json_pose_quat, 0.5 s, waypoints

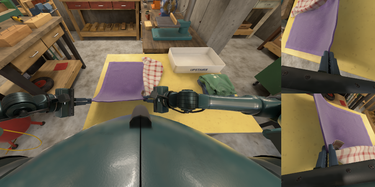R 365 -28 911, 45 62 -65, 82 1 57, 5. L 345 256 922, 50 -49 -71, -82 -1 -57, 3. Base. Head 0 54. Camera 102 0 1323, 58 0 -81, 0 -100 0
{"right": {"position": [0.365, -0.028, 0.911], "rotation": [0.020, -0.566, -0.710, -0.418], "gripper": 0.005}, "left": {"position": [0.345, 0.256, 0.922], "rotation": [0.031, -0.602, 0.703, -0.378], "gripper": 0.003}, "base": [0.000, 0.000, 0.000], "head": [-0.001, 0.948]}

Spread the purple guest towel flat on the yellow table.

{"right": {"position": [0.330, -0.027, 0.883], "rotation": [0.053, -0.574, -0.708, -0.407], "gripper": 0.000}, "left": {"position": [0.307, 0.257, 0.890], "rotation": [0.009, -0.613, 0.704, -0.359], "gripper": 0.000}, "head": [-0.001, 0.947]}
